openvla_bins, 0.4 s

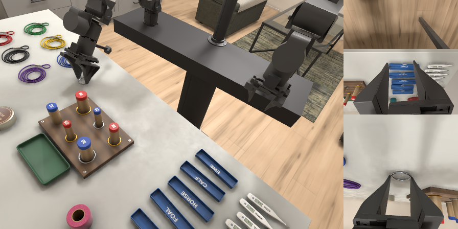R -324 -133 802, -42 88 21, 85 47 -24, 39. L 251 -34 628, -29 75 59, 79 54 -30, 48. Camera 574, 14 -65 -75

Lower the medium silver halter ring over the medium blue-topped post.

130 125 121 137 134 127 97 128 128 128 128 128 128 162
